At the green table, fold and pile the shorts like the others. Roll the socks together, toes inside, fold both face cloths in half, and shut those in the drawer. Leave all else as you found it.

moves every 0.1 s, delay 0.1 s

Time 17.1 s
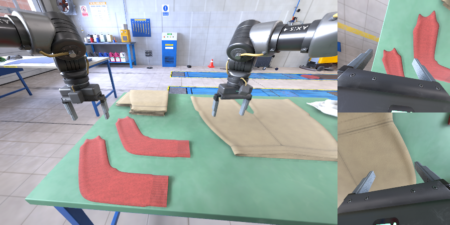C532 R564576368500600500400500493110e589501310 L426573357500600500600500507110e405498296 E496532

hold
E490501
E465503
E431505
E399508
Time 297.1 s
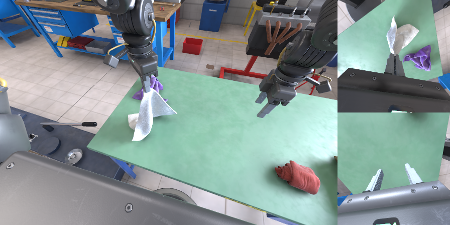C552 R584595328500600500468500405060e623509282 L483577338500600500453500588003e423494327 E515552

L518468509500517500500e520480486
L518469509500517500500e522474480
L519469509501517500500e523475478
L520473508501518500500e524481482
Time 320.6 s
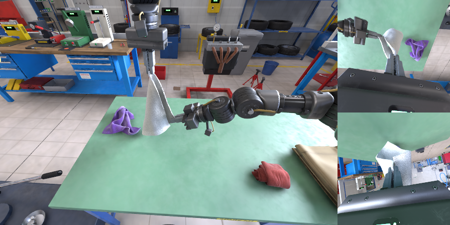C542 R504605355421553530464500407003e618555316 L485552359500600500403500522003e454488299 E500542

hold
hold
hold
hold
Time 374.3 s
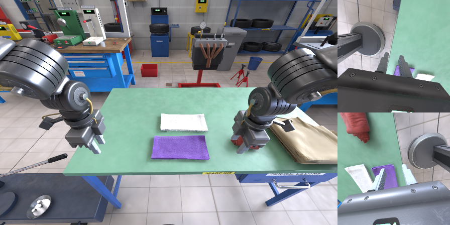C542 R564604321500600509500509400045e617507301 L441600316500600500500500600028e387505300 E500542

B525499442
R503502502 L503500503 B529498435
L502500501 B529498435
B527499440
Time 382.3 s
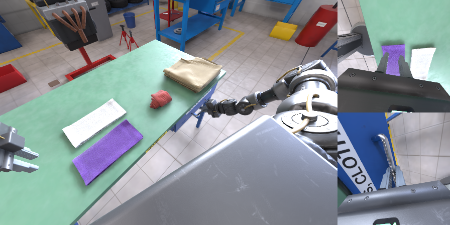C554 R556678386447570547552571453012e619574337 L407597276500600500450500587028e368501235 E470554

R507500494
R508500493
R509500492
R508500493
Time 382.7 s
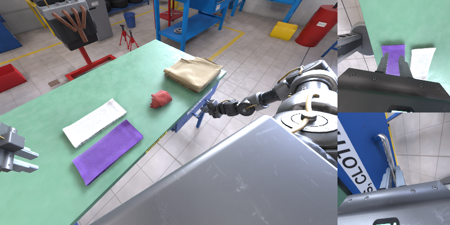C554 R558678385447570548552571453012e620574336 L407597276500600500450500587028e368501235 E470554

R505500496
hold
hold
R506500495
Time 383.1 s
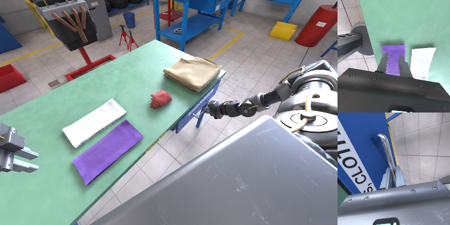C554 R559678384447570547553571453012e621574336 L407597276500600500450500587028e368501235 E470554

R512500490
R520500483
R524500479
R527500476
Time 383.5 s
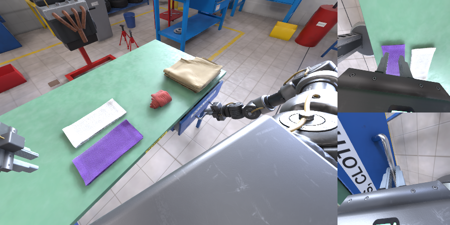C554 R565678379447570548552571454012e624572332 L407597276500600500450500587028e368501235 E470554

R528500475
R529500474
R529500474
R529500474
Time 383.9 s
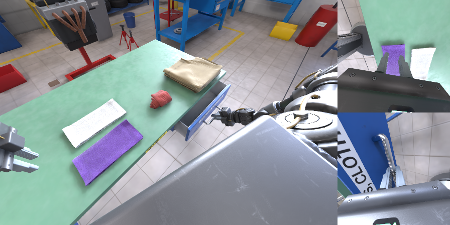C554 R576678369447570548552572454012e629570327 L407597276500600500450500587028e368501235 E470554

R529500474
R529500474
R528500475
R527500476
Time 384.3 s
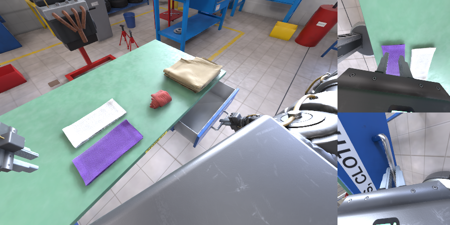C554 R587678359447570548552572454012e632568323 L407597276500600500450500587028e368501235 E470554

R525500478
R522500480
R520500482
R517500485
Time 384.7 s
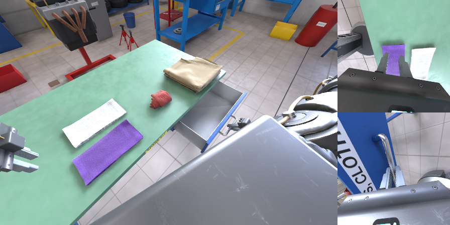C554 R596678351447570548552572454012e634568321 L407597276500600500450500587028e368501235 E470554

R514500487
R509500492
R504500496
hold
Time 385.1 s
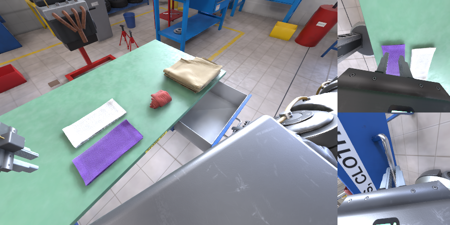C554 R600678347447570548552571454012e634568320 L407597276500600500450500587028e368501235 E470554

hold
R505500495
R509500491
R512500488
R512500489
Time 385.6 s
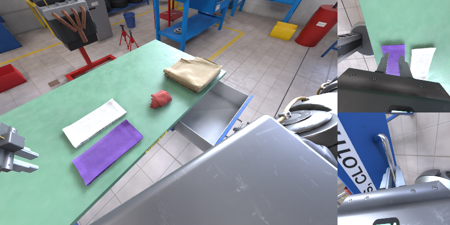C554 R602678345447570548552571454012e634569320 L407597276500600500450500587028e368501235 E470554

R512500489e503500495
R510500490e503499495
R507500493e502498497
hold
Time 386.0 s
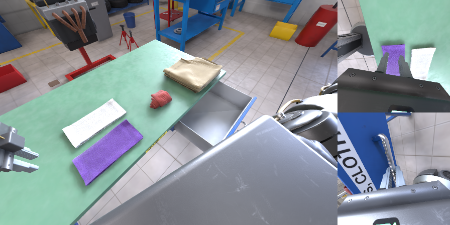C554 R606678342447570548552571454012e635569319 L407597276500600500450500587028e368501235 E470554

hold
hold
R504500496
R507500493
R510500490
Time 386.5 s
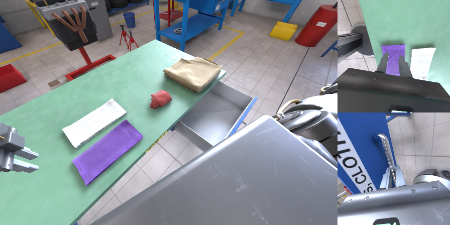C554 R607678341447570548552571454012e635569318 L407597276500600500450500587028e368501235 E470554

R509500491
R507500493
hold
hold
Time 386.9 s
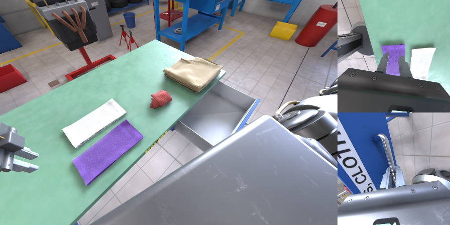C554 R610678338447570548552571454012e635571318 L407597276500600500450500587028e368501235 E470554

hold
R504500496
R507500493
R509500491
R508500492
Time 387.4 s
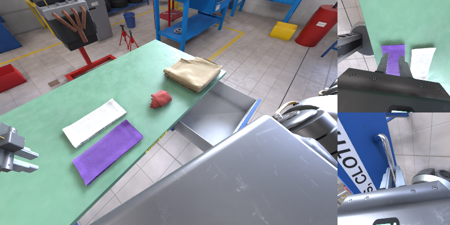C554 R612678337447570548552571454012e635572317 L407597276500600500450500587028e368501235 E470554

hold
hold
hold
R504500496e502498497
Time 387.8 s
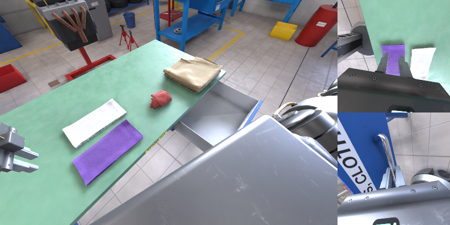C554 R613678335447570548552571454012e635572317 L407597276500600500450500587028e368501235 E470554

R507500493e503499495
R509500491
R508500492
R505500495
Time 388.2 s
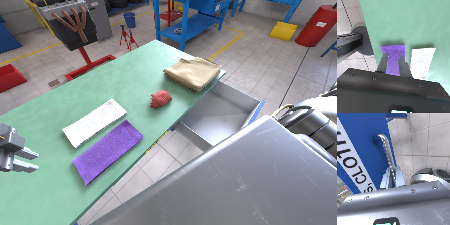C554 R615678333447570548552571454012e636573316 L407596276500600500450500587028e368501235 E470554

hold
hold
R503500496
R506500494
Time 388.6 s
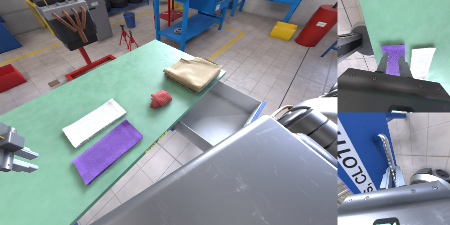C554 R616678332447570548552571454012e636574315 L407596276500600500450500587028e368501235 E470554

R508500492
R507500493e502499496
R505500495e503498495
hold
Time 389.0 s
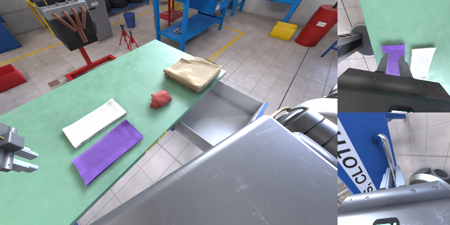C554 R619678330447570548552571454012e637574313 L407596276500600500450500587028e368501235 E470554

hold
hold
R500500499499501499510
R500500499499501500506
hold
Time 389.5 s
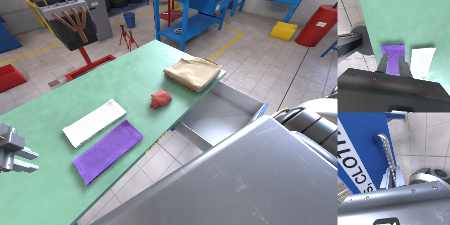C554 R619678330448571547553571453022e637574313 L407597276500600500450500587028e368501235 E470554

R500500500500500500500
R500500500500500500518
hold
hold
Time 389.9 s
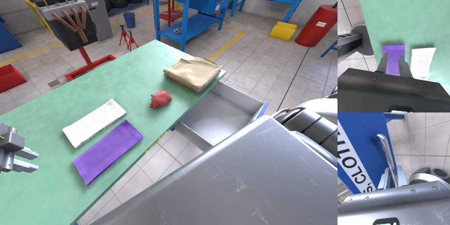C554 R619678330447571547552571453026e637574313 L407597276500600500450500587028e368501235 E470554

hold
R501498499
R510486491
R518473484499500499500
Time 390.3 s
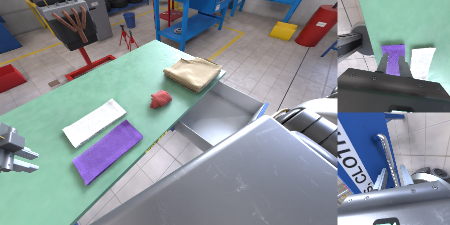C554 R621676328447570547552571452036e637573313 L407597276500600500450500587028e368501235 E470554

R515463488496500495500
R505459497493500492500
R499455503492500490500
R496458502491499491500e492429508
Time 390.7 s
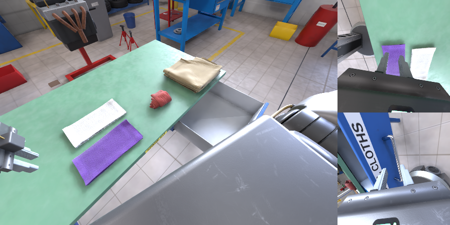C554 R624660326455579542558561447036e638550316 L407597276500600500450500587028e368501235 E470554

R497472501494499494500e494453501
Re500477493
Re505492488
Re506493486
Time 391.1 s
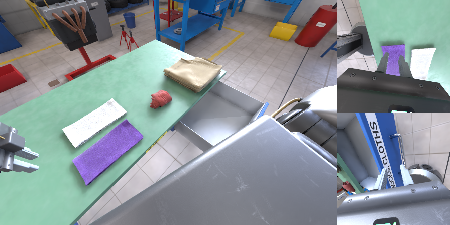C554 R624653326459583537562555444036e638536314 L407597276500600500450500587028e368501235 E470554

Re506494486
Re506495485
Re506494484
Re506495483
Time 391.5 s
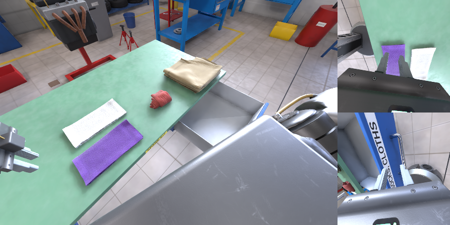C554 R624653326459583537562555444036e640534308 L407597276500600500450500587028e368501235 E470554

Re506495482
Re507495478
Re507496477
Re507497476
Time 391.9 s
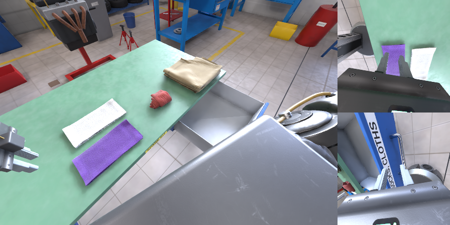C554 R624653326459583537562556445036e643532299 L407596276500600500450500587028e368501235 E470554

Re506498478
Re506499476
Re506500474
Re506503472
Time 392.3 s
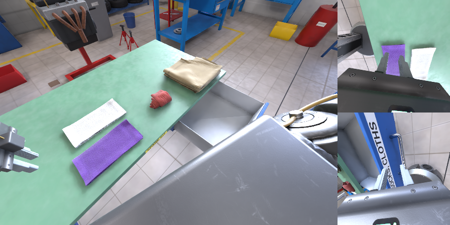C554 R624653326459583537562556444036e645532289 L407597276500600500450500587028e368501235 E470554

Re505503473
Re505506472
Re504507473
Re504510471
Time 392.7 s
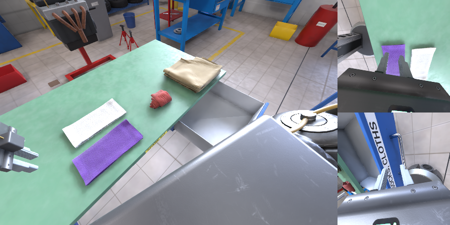C554 R624653326459583537562556444036e648535278 L407596276500600500450500587028e368501235 E470554

R500494500499500499503e502504475
R499478501495500495500e497481488
R494469504492500492500
R479478511491500491500
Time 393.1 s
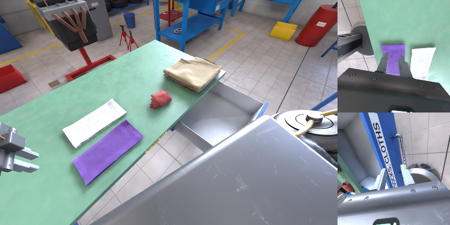C554 R623648326463586534564551442039e647534271 L407597276500600500450500587028e368502235 E470554

R466493518492500491500
R460502521493500492500
R460502521493500492500
R459501520492500492500
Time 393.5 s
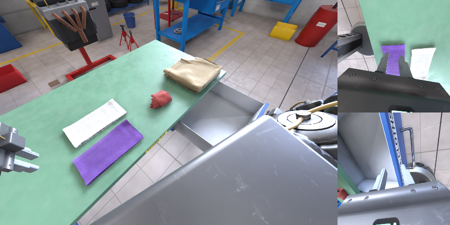C554 R608645334475594523570534437039e645529287 L407597276500600500450500587028e368501235 E470554

R459500519492500492500
R459501520493500492500
R460501521493500491500
R460501520492500491500
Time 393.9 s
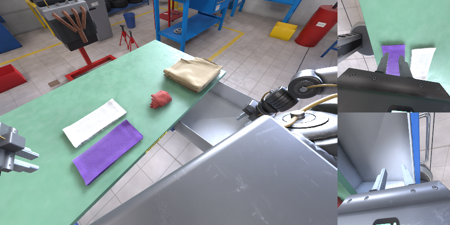C554 R591645342487598512573518434039e641539307 L407597276500600500450500587028e368501235 E470554

R459499518493501492500
R456495512495504495500
R456492507497507497500
R463492503498507498500
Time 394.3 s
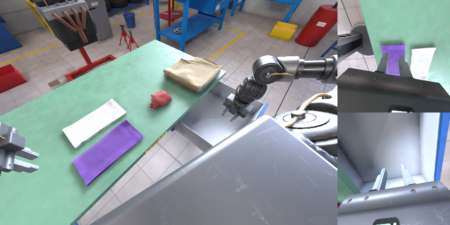C554 R574644348495600505570508429039e632557326 L407597276500600500450500587028e368501235 E470554

R469493501498506498500e474520531
R472494501498505499500e474505529
R469493502498506499500e470495532
R465492502498507498500e463489536
